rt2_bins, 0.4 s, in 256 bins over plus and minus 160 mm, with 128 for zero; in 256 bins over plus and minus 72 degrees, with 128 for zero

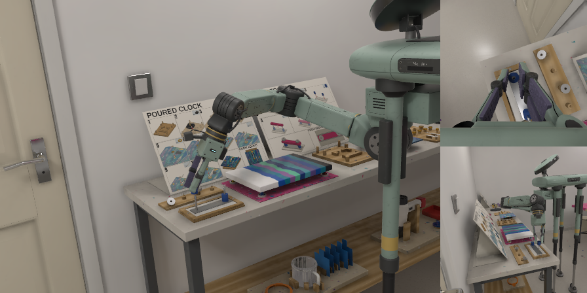R 454 556 93, 17 47 -87, 94 -34 0, 19. Base. Camera -660 1100 539, 83 -48 -26, -52 -85 -9

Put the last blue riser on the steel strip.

0 128 128 124 128 128 128 227 128 128 128
